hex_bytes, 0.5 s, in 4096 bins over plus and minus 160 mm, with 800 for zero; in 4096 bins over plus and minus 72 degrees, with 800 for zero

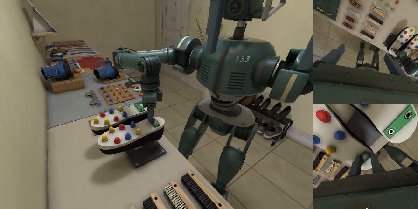R -21 357 500, 1 100 0, 5 0 100, 26. L 136 46 225, 0 100 0, -74 0 68, 110. Base. Camera 527, 0 52 86, 100 -1 0

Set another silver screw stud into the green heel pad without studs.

9019276537FF8027B6C3E800800800800800800000800800800
